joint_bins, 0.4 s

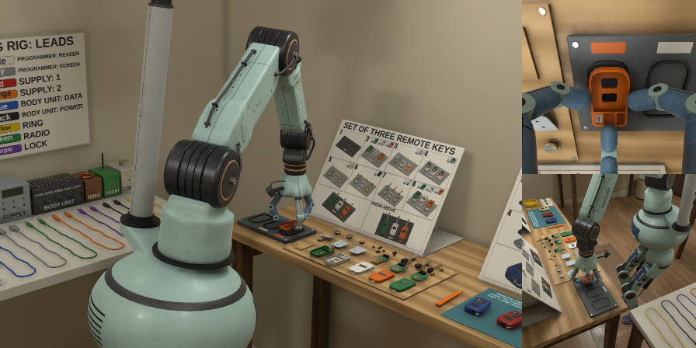R joints -43 47 91 -8 37 -28, 381 383 25, 0 0 -100, 21 98 0, 39, tips 0 -28 133, 24 15 133, -23 13 132. Torso joints 287. Base. Camera -509 -1327 770, 40 87 -30, 91 -41 2

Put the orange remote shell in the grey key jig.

128 131 126 128 127 128 43 128 128 128 128 128 128 128 128 128 128 128 128 128
